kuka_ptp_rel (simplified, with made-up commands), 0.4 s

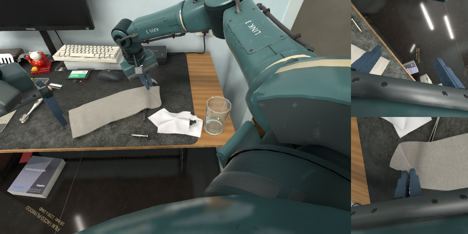R joints 98 44 -121 67 -85 78 -139, 544 -403 79, -7 -23 -97, 31 92 -24, 4. L joints 97 10 -82 92 -83 99 -98, 415 -25 241, 0 0 -100, 0 100 0, 110. Torso joints 334. Camera 84 -58 512, 47 -50 -73, -73 -68 0

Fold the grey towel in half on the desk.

R: PTP_REL {A1 -3.09, A2 -14.80, A3 1.18, A4 -8.63, A5 0.89, A6 5.10, A7 6.04}
R: GRIP(0.2)
